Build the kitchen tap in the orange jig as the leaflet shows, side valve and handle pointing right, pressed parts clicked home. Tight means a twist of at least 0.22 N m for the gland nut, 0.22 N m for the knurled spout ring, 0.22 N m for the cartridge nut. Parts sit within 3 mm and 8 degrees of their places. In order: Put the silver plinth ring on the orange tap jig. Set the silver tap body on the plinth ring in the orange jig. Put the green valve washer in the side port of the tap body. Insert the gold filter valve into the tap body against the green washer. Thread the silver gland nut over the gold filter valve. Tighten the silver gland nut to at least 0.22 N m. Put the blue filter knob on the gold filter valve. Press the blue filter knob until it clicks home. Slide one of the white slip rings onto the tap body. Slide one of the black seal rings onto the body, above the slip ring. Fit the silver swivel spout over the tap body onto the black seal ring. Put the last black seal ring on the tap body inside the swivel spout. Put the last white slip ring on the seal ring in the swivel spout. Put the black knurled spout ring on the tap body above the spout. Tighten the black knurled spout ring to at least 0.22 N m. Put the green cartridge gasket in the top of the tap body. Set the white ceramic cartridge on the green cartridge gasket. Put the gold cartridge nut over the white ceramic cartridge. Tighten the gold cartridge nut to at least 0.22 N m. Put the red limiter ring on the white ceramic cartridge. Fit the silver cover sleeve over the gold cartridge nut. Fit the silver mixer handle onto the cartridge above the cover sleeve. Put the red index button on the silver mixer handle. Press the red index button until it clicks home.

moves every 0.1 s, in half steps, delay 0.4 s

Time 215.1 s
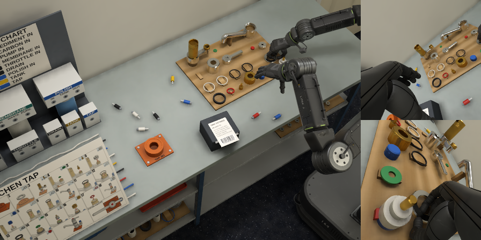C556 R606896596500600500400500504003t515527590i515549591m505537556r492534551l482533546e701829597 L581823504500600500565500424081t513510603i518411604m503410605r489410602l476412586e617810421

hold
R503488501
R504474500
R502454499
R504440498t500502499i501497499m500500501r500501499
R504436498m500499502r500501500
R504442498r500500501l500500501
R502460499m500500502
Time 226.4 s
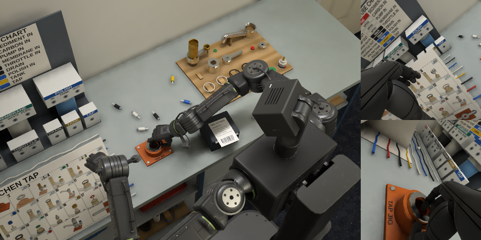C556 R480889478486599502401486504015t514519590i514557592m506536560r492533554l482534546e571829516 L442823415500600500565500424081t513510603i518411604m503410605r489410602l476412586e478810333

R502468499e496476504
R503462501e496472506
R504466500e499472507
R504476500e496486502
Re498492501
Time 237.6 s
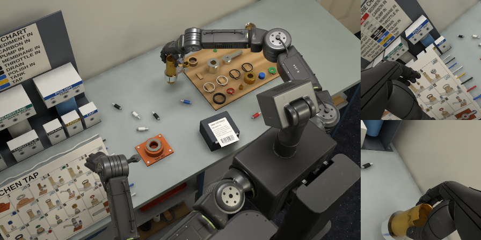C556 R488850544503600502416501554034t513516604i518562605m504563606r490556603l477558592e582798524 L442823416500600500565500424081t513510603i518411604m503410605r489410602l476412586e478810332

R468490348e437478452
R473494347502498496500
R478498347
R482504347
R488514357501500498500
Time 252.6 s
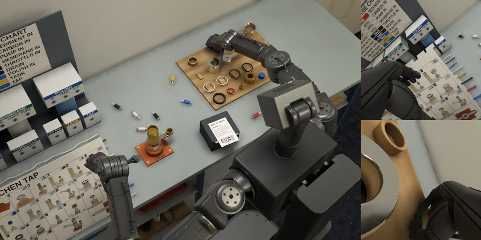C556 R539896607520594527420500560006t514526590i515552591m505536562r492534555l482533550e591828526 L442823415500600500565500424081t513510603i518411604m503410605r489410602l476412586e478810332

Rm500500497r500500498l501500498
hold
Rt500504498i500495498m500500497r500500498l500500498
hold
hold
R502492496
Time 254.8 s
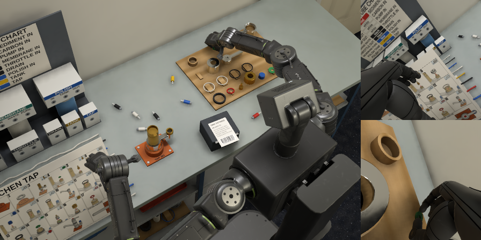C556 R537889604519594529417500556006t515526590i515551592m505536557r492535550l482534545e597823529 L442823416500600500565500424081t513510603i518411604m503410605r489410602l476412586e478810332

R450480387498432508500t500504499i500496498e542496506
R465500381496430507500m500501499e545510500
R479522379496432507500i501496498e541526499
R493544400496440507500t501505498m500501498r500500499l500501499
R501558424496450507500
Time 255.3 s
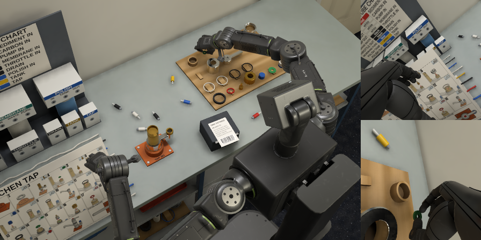C556 R524881588503594533402496520005t515526590i515551592m505536557r492535550l482534545e605819531 L442823416500600500565500424081t513510603i518411604m503410605r489410602l476412586e478810332

R503556454497466505500r499500498
R504546475496478503500t500505498m500500499
R503534490t500504498
R503524495t500502499i500498499r500500501
Rt500501500i500499500r501500500
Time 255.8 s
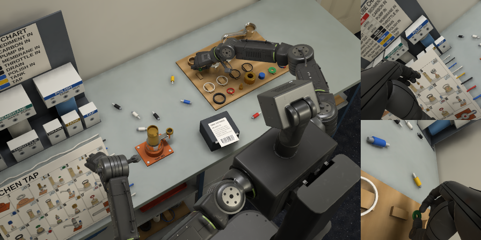C556 R521889570487595530402492482005t515526591i515550591m505538555r492535549l481535544e611826530 L442823416500600500565500424081t513510603i518411604m503410605r489410602l476412586e478809332

Rt500499500i500501500m500500501
R503502499t500498500i500502500
Rt500497500i500502500r499500500
Rt500496500i500505500m500500501r499500501l500500501
Rt499494500i499507500m500499504r500498502l501498502
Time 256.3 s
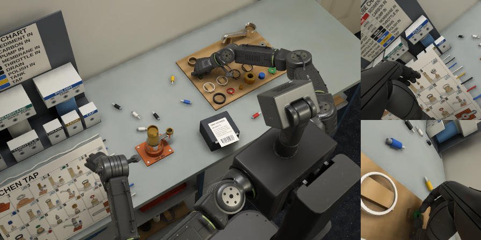C556 R521894569485595528403492478006t515526591i515551592m505538554r492535549l481535544e610829529 L442823416500600500565500424081t513510603i518411604m503410605r489410602l476412586e478809332

Rm500500505r501498503l500499502
Rm500500505r500498503
Rm500500503r500501504l501499502
Rr500501504l501499504
Rm500500501
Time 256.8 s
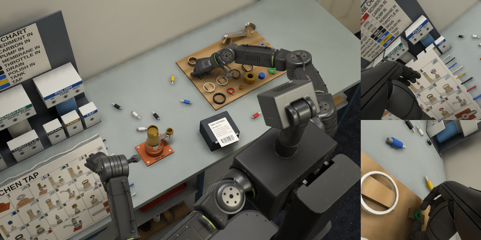C556 R521894569485595528403492478015t514520590i514558592m505537559r492533550l482533546e610830528 L442823416500600500565500424081t513510603i518411604m503410605r489410602l476412586e478809332

Rm500500501l500500501
Rl500500501
hold
R503490499
R503484499
R503484499
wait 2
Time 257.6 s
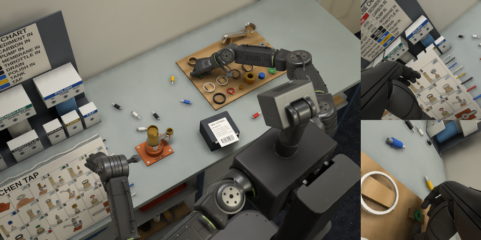C556 R521894569485595528403492478017t514519591i514559592m505537562r492534555l482532550e610830529 L442823416500600500565500424081t513510603i518411604m503410605r489410602l476412586e478809332

hold
hold
hold
R506488496
R513478493
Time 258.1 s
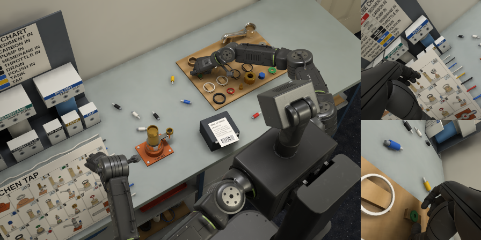C556 R521892569485595528403492478017t514519591i514559592m505537562r492534555l482532550e611829529 L442823416500600500565500424081t513510603i518411604m503410605r489410602l476412586e478809332

R531472484
R544474475
R549480474e557474502
R543484477
R531490484
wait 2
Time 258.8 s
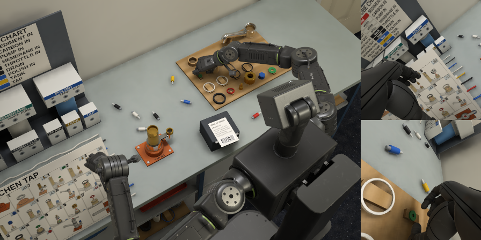C556 R526888567485595529403492478017t514519591i514559592m505537562r492534555l482532550e618825530 L442823416500600500565500424081t513510603i518411604m503410605r489410602l476412586e478809332

hold
hold
hold
hold
hold
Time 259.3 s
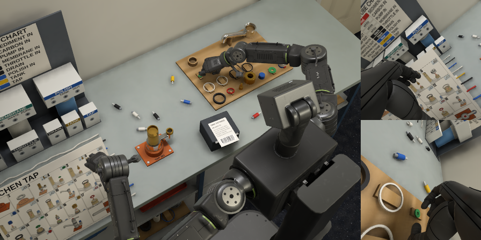C556 R530887564485595528403492478017t514519591i514559592m505537562r492534555l482532550e622823530 L442823416500600500565500424081t513510603i518411604m503410605r489410602l476412586e478809332

R502500501
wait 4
Rt501499503i499504504
Rt501491510i498513511
Rt501479513i498523512
Rt501476509i500521507
Rt499481503i501515501
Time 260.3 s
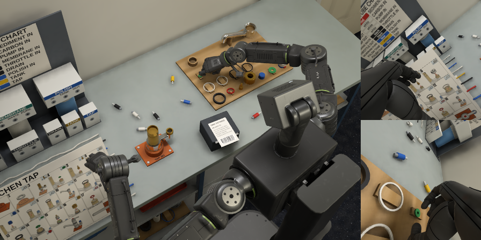C556 R530887565485595528403492478018t514518591i514560593m505537562r492534555l482532550e622823530 L442823416500600500565500424081t513510603i518411604m503410605r489410602l476412586e478809332

Rt498491500
Rt498496499
hold
R500496500t499505501i500498501
R494484504493498496500t500511501i500492501
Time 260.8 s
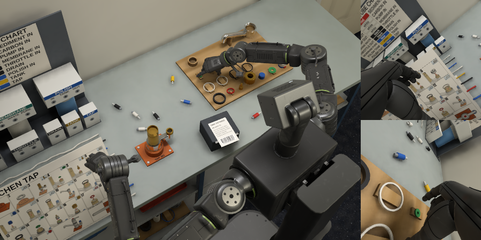C556 R530887565485595528403492478059t514491604i513589604m505537562r492534555l482532550e622823530 L442823416500600500565500424081t513510603i518411604m503410605r489410602l476412586e478809332

R485472508482494491500t500515501i500489501
R467470517469488482500t500512500i500489500
R451476522458486476500t500511500i500488500
R451496520460486477500t500512500i500487500
R462510512469488482500t500512500i500487500
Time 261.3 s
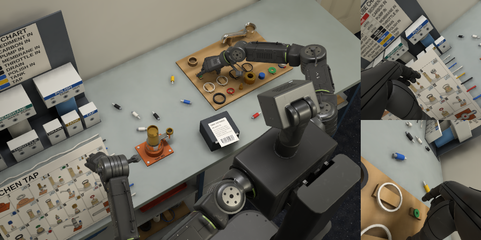C556 R529885565487596525403493477046t513501605i513581605m505537562r492534555l482532550e621823530 L442823416500600500565500424081t513510603i518411604m503410605r489410602l476412586e478809332

R480514503481492488500t500502500i500498500
Rt500506499i500495500m500500498r500500498l500500498
Rt500501500m500499500r499500500l500501500
Rt500501500i500497500m500500501
Rt500506499i500493499m500500499r500500499l500500499
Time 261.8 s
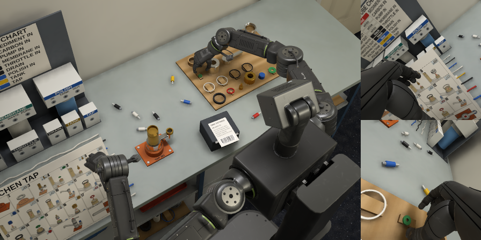C556 R522885568499600502405499470021t513517605i513564605m505537562r492534555l482532550e597825528 L442823416500600500565500424081t513510603i518411604m503410605r489410602l476412586e478809332

Rt500501500i500499500m500501500r500500501l500499500
R501502498m500500501
R501512498r500500501l500500501
R503524499
R503532499
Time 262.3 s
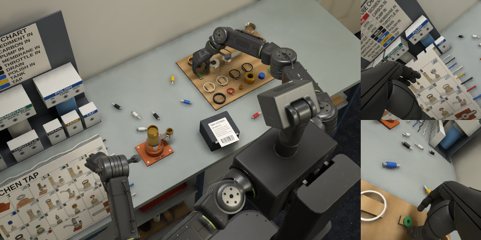C556 R521885568500600500405500469014t513521604i513558605m505537561r491534555l482533549e595825527 L442823416500600500565500424081t513510603i518411604m503410605r489410602l476412586e478809332

R504534497t500503500i500498500
R503526499t500505500i500496500
Rt500505500i500496500
Rt500505500i500495500
Rt500504500i500495500
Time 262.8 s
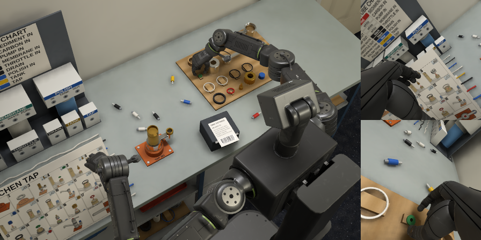C556 R521890568500600500405500469016t513520604i513560605m505536563r491534556l482533550e592828526 L442823416500600500565500424081t513510603i518411604m503410605r489410602l476412586e478809332

Rt500504500i500495500
Rt500504500i500495500
Rt500502499i500497499m500500499
Rt500505498i501495498m500500498r500500498l501500498
Rm500500497
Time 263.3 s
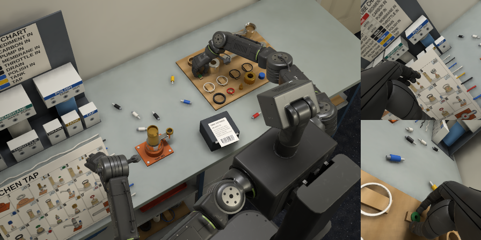C556 R521892568500600500405500469006t513526605i513553606m505536563r491534556l482533550e591829526 L442823416500600500565500424081t513510603i518411604m503410605r489410602l476412586e478809332

Rt500507499i501494499r500500497l501500498
Rm500500497l500500498
Rr500500498
hold
Rt501506498m500500498r500501498l500501499
hold
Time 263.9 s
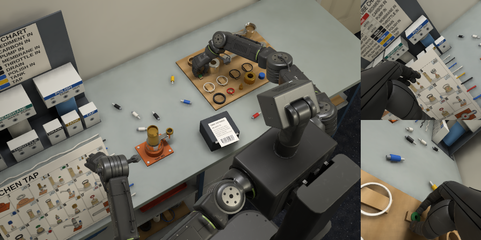C556 R521892568500600500405500469005t512527605i513552606m505537560r492534553l482533548e591829526 L442823416500600500565500424081t513510603i518411604m503410605r489410602l476412586e478809332

hold
R504500497
hold
hold
hold
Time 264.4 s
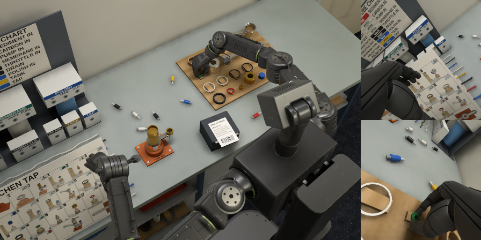C556 R521892568500600500405500469005t513527605i513552606m505537557r492535551l482534546e591829526 L442823416500600500565500424081t513510603i518411604m503410605r489410602l476412586e478809332

R501484494
R498468486500498500500
R490452463500496500500
R479442435499492502500e542468519
R464440400499488502500e541464517
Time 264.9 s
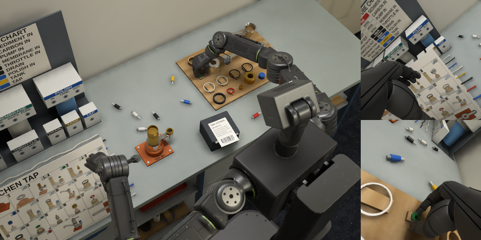C556 R521892568500600500405500470005t513527604i513552606m505537557r492535551l482534546e592829526 L442823416500600500565500424081t513510603i518411604m503410605r489410602l476412586e478809332

R454442371499484502500e528462515
R445446348498480499500e512462508
R442452337498478499500
R439456334498478499500
R438460331497478501500
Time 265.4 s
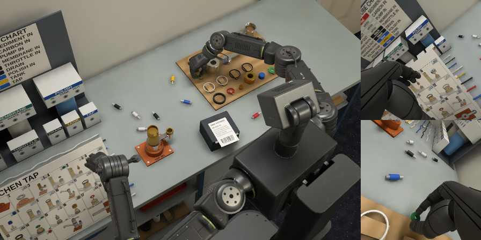C556 R516882555500600501407500464005t513527604i513552606m505537557r492535551l482534546e600823529 L442823416500600500565500424081t513510603i518411604m503410605r489410602l476412586e478810332

R438464331497478501500e446480490
R438468331497478501500e438478486
R440472337499478502500e422478480
R443478340500480500500
R449484359500484500500
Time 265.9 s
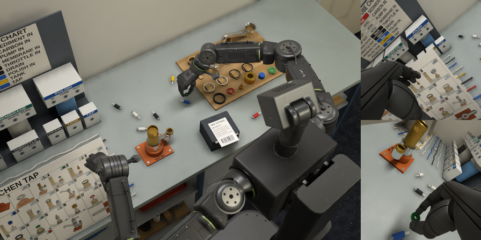C556 R504873523500600501413501451005t513527604i513552606m505537557r492535551l482534546e596817529 L442823416500600500565500424081t513510603i518411604m503410605r489410602l476412586e478810332

R458492380497488501500
R471504416499492502500
R483512446499494502500
R494512472
hold
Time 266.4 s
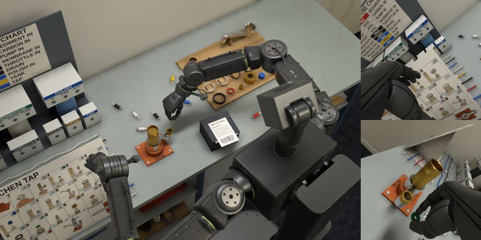C556 R492869494501600501419501441005t513527604i513552606m505537557r492535551l482534546e581814525 L442823415500600500565500424081t513510603i518411604m503410605r489410602l476412586e478810332

hold
hold
hold
R503504499
R500508500
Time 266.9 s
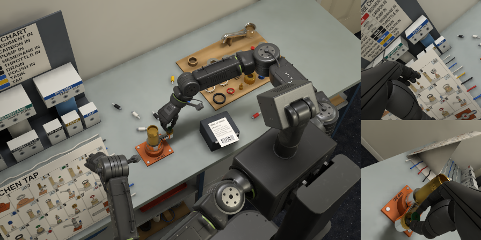C556 R490871487500600500421500439005t513527604i513552606m505537557r492535551l482534546e578815523 L442823416500600500565500424081t513510603i518411604m503410605r489410602l476412586e478810332

R500512500
R503512499
R503508499
hold
hold
hold
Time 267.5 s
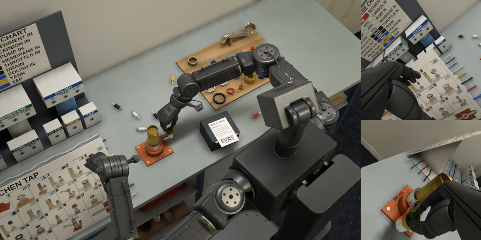C556 R490873487500600500421500439005t513527604i513552606m505537557r492535551l482534546e577816523 L442823415500600500565500424081t513510603i518411604m503410605r489410602l476412586e478810332

Rt501504499i500495498
Rt500501500i500498500
Rt500499500i500501500
Rt500499500i500502500
Rt500498500i500502500
Rt500498500i500503500
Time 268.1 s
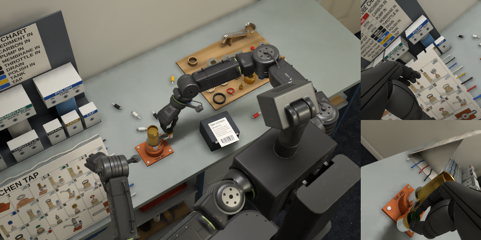C556 R490873487500600500421500439006t513526605i513552606m505537557r492535551l482534546e577816523 L442823415500600500565500424081t513510603i518411604m503410605r489410602l476412586e478810332

Rt500495500i500506500m500500501r500500501l500500501
Rt500495500m500499503r500500502
Rm500500504
Rm500500504r500500502l500500501
Rm500500502l500500501
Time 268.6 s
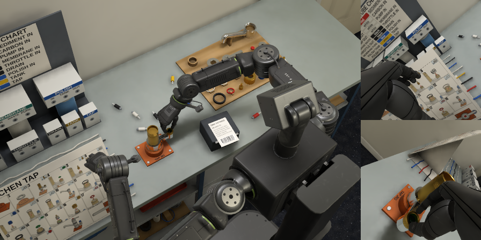C556 R490873487500600500421500439011t513523605i513556606m505537557r492535551l482534546e577816523 L442823415500600500565500424081t513510603i518411604m503410605r489410602l476412586e478810332

Rm500500502r500500502l500500501
Rl500500501
hold
Rr500499501l501500501
hold
R504496500
R513492500l500499501
R524488501e513484509
R535488502
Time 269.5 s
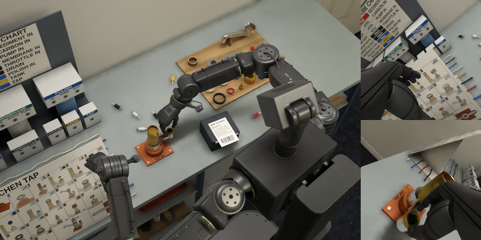C556 R490873487500600500421500439016t513520605i513560606m505536562r492534555l482534549e577816523 L442823415500600500565500424081t513510603i518411604m503410605r489410602l476412586e478810332

R541492503
R533494501
hold
hold
R504500500
hold
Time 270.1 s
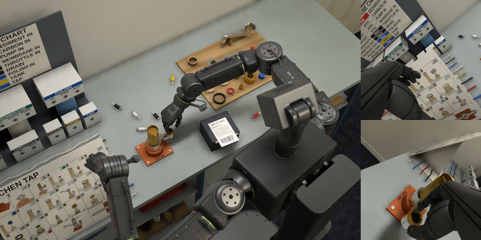C556 R495872487500600500421500439016t513520605i513560606m505536562r492534555l482533550e582814525 L442823415500600500565500424081t513510603i518411604m503410605r489410602l476412586e478810332

hold
hold
hold
hold
R504498502
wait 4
Rt500499500i500501500m500500501
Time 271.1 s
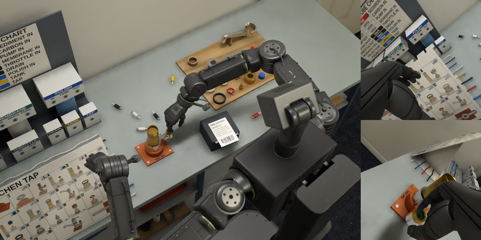C556 R496872488500600500421500439016t513520605i513560606m505536562r492534555l482533550e583814525 L442823415500600500565500424081t513510603i518411604m503410605r489410602l476412586e478810332

Rt500493501i501508501m499501510
Rt500482501i502517501m498509527
Rt500475499i504524499m498533539
Rt500477498i505519498m500552531
Ri505512497m502538515
Rm502524501
hold
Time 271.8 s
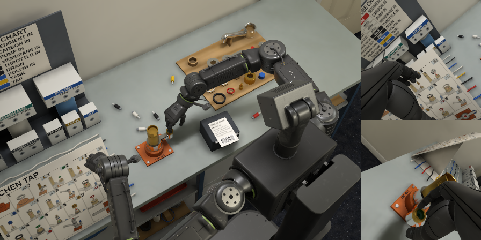C556 R496872488500600500421500439036t512508606i514573607m504540583r492534555l482533550e583814525 L442823415500600500565500424081t513510603i518411604m503410605r489410602l476412586e478810332

hold
hold
R505486503500502500500t500510501i500497500m500495500
R513474509500508500500t500516501i500491500m500489500
R531464527500516500500t500516501i500490500m500487500
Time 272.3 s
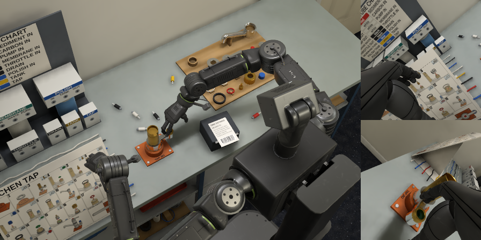C556 R496872488500600500421500439081t512490603i520587605m505589605r492534555l482533550e583814525 L442823415500600500565500424081t513510603i518411604m503410605r489410602l476412586e478810332

R554462548500524500500t500514500m500488500
R581470573500536500500t500513500i500492499m500488500
R603482593500546500500t500511500i500490499m500488500e627474529
R616494607500554500500t500504500i500489500m500488500e641480523
R622502612498558499500t500503500i500495500m500495500e648486513
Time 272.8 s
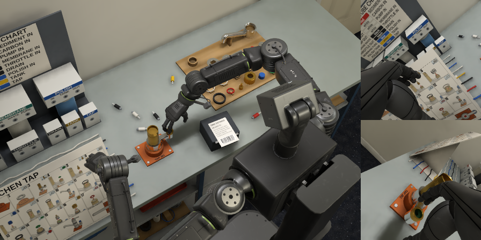C556 R498868490500600500418500443059t513505604i519576606m505578605r492534555l482533550e588811528 L442823415500600500565500424081t513510603i518411604m503410605r489410602l476412586e478810332

R625510611498562499500i500495500m500496500e648490502
R623514610498564499500i500499500m500499500
R621520610500564500500t500504500i500498500m500497500r500500498l500500498
R621522610500566500500t501500500m500499500r500501500l501500500
R621526610501566498500t500504500i500497500m500497500r500500499l501500499
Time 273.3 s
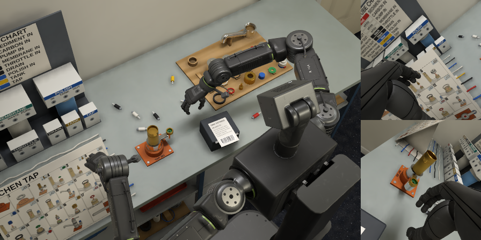C556 R518866509500600500404500472034t512517604i519564605m505562605r492534555l482533550e615807532 L442823416500600500565500424081t513510603i518411604m503410605r489410602l476412586e478809332

R622530612501564498500t500499500i500499500m500501500r500500501l500500501
R622534612501562498500m500501500l500500501
R618538608501558498500
R606540595501548498500
R589542580501540498500
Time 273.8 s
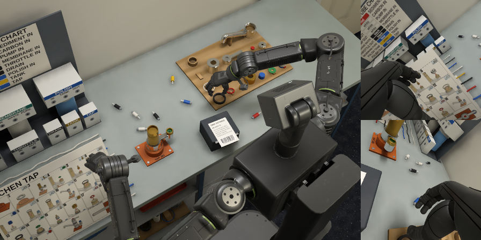C556 R541870530499600500401499516028t513520604i519561605m505559605r492534554l482533549e640809527 L442823416500600500565500424081t513510603i518411604m503410605r489410602l476412586e478810332

R563540557501528498500
R539538534500518500500
R520526517e503500499
hold
hold
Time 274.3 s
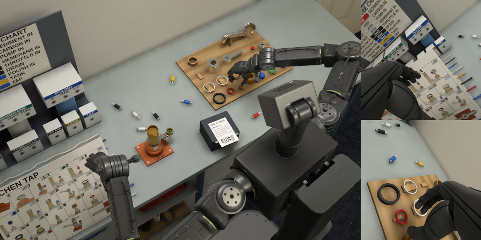C556 R562877550500600500412500548030t512518604i519561605m505561605r492534555l482533550e652811521 L442823416500600500565500424081t513510603i518411604m503410605r489410602l476412586e478810332

hold
hold
hold
hold
hold
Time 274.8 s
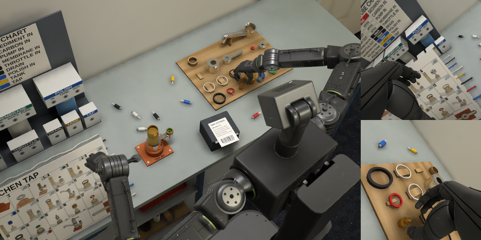C556 R565882553500600500415500553030t512518604i519561605m505561605r492534555l482533550e653811521 L442823416500600500565500424081t513510603i518411604m503410605r489410602l476412586e478810332

R499498497
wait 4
R501512498
R499524497
R499536497
R499542497
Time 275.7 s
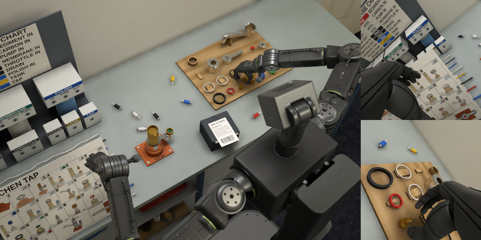C556 R565882553500600500415500553030t512518604i519561605m505561605r492534555l482533550e653811521 L442823416500600500565500424081t513510603i518411604m503410605r489410602l476412586e478810332

R499540497
R499534497t500502500i500497500m500497500
R501524498t500504500i500495500m500495500
Rt500504500
Rt500504500i500495500m500495500
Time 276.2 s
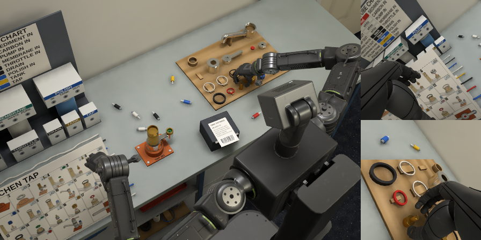C556 R565888553500600499415500553030t512518604i519561605m505561605r492534555l482533550e651813522 L442823416500600500565500424081t513510603i518411604m503410605r489410602l476412586e478810332

R501502498t500504500i500495500m500495500
Rt500504500i500495500m500495500
Rt500504500i500495500m500495500
Rt500504500i500495500m500495500
Rt500501500i500499500m500499500
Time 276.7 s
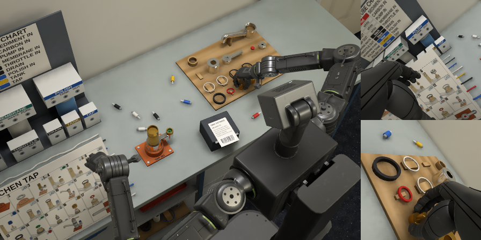C556 R565891553500600500415500553018t513523604i520554605m505554605r492534555l482533550e650814522 L442823416500600500565500424081t513510603i518411604m503410605r489410602l476412586e478810332

Rt500505499i500498499m500498499l500500499
Rt501510497i499496498m500496497r500500497l500500498
Rl501500498
Rt501511497i499495499m500494498l501500498
Rr500500498l501500498
Ri499494498r500500498
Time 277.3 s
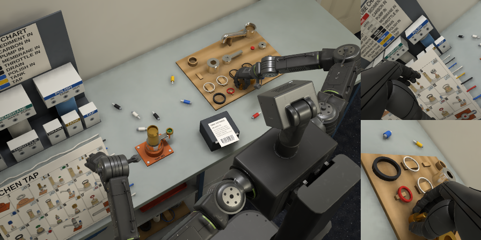C556 R565891552500600500415500553012t513526605i520550605m505550605r492534555l482533549e650814522 L442823416500600500565500424081t513510603i518411604m503410605r489410602l476412586e478810332

R500496500r500500498l500500498
R498484499
R489470495r500500498l500500498
R465454484
R435446473500498500500
R399444455500494500500r500501498l500501499e432488532
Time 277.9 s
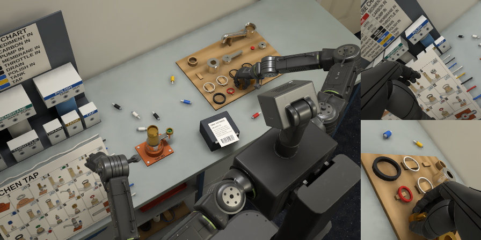C556 R565891553500600500415500553011t513526604i520550605m505550606r492534551l483533546e650814522 L442823416500600500565500424081t513510603i518411604m503410605r489410602l476412586e478810332

R375446438500492500500e406490539
R360448423500492500500e387488541
R355452410502492501500
R356456399502490501500i500495499r499501499l500501499
R360462392502490501500
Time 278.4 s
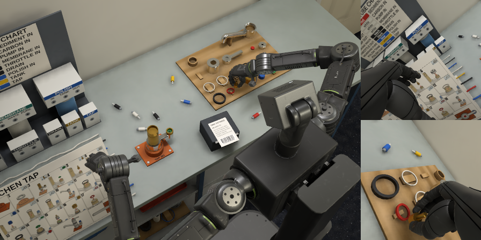C556 R554883548500600499414500552011t513526604i520550605m505550606r492534548l482533544e642812526 L443822416500600500565500424081t513510603i518411604m503410605r489410602l476412586e478809332

R364464385500490500500e353498510
R369468379500490500500e350496499
R374470372499490502500e349494488
R381472365501490503500e354500477
R391476363501492503500e355498466
